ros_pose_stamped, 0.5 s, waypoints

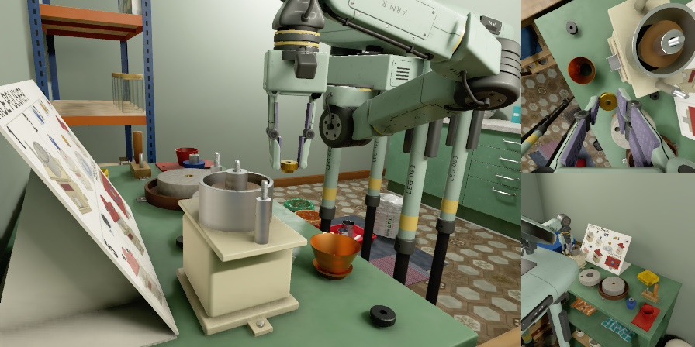R 612 205 1025, 1 1 -100, 84 -54 0, 28. Base. Camera 965 590 1135, -60 -76 -26, -79 61 5
pose: {position: {x: 0.6119, y: 0.2050, z: 1.0255}, orientation: {x: -0.877, y: -0.481, z: -0.006, w: 0.003}}
gripper: {position: 0.0280}
base: {forward: 0.0000, left: 0.0000, turn_left: 0.000}

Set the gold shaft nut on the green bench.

pose: {position: {x: 0.5712, y: 0.1926, z: 0.9186}, orientation: {x: -0.973, y: -0.232, z: 0.000, w: -0.001}}
gripper: {position: 0.0184}
base: {forward: 0.0001, left: 0.0000, turn_left: 0.000}
